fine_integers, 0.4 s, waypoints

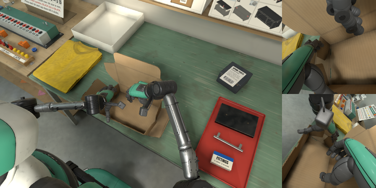R 475 -54 140, 4 7 -100, 5 100 8, 48, tips 15 15 125, 21 79 126, 4 79 126, -13 79 122, -27 81 110. L 439 74 59, 1 0 -100, -91 -42 -1, 96, tips 15 37 106, 21 -129 107, 4 -130 108, -11 -128 106, -31 -125 83. Base. Camera 141 -317 838, 45 33 -83, 51 -86 -6
47549,-5388,13954,806,31031,1164,4831,1512,1536,12467,2074,7850,12556,409,7883,12557,-1265,7873,12183,-2744,8090,10957,43893,7429,5945,-26453,16897,-104,9600,1523,3651,10643,2128,-12948,10688,380,-13040,10799,-1125,-12786,10606,-3070,-12512,8326,0,0,0

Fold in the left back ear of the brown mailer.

48499,-14285,17062,-643,29673,4838,5010,1539,1429,12489,2068,7930,12571,411,7963,12579,-1263,7943,12185,-2736,8150,10953,43950,7278,5789,-26525,16951,-49,9600,1514,3595,10636,2120,-12951,10757,438,-13086,10785,-1168,-12915,10575,-3064,-12469,8354,-2,-8,-2
